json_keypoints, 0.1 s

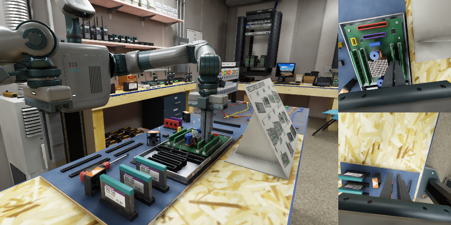R 506 -306 109, 0 0 -100, -100 -5 0, 13. L 669 136 55, 1 0 -100, 100 5 1, 3. Camera 993 -476 325, -61 75 -24, 78 63 0
{"right": {"points": [505.8, -306.0, 229.5, 522.6, -304.8, 109.5, 489.1, -306.5, 109.5]}, "left": {"points": [668.0, 135.9, 174.9, 681.0, 136.6, 55.0, 657.6, 135.3, 54.8]}}

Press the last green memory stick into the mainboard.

{"right": {"points": [507.7, -306.1, 228.3, 524.2, -304.8, 108.3, 490.8, -306.5, 108.4]}, "left": {"points": [668.5, 135.5, 156.0, 679.1, 135.9, 36.0, 658.6, 134.9, 35.9]}}
